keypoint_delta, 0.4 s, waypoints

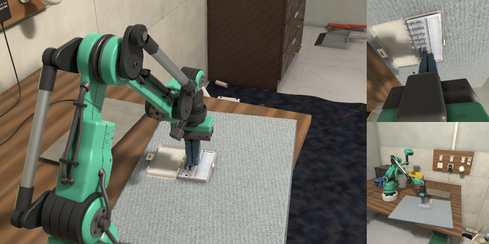R -1 569 759, 0 100 1, 97 0 -24, 1. Camera 619, -2 54 84, 100 4 0

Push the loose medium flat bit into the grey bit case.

R500500499487500505513500499
